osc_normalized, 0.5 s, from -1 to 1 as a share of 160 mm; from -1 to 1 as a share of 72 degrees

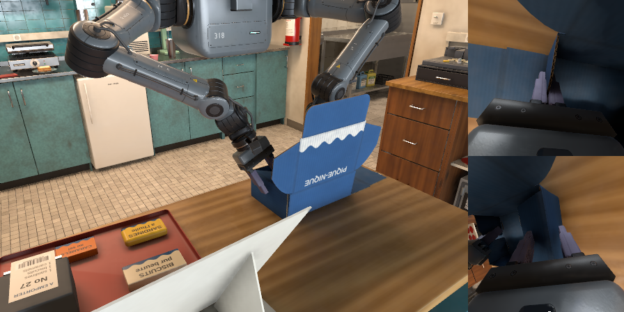R 426 -118 79, 35 38 -86, 0 -92 -40, 50. L 452 115 30, 45 0 -89, 0 -100 0, 6. Base. Camera 1086 -636 537, -78 47 -41, 53 85 -2

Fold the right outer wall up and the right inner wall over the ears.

[0.003, 0.025, -0.214, -0.285, 0.002, -0.005, 0.10, 0.000, 0.000, 0.000, 0.000, 0.000, 0.000, 0.99, 0.000, 0.000, 0.000]
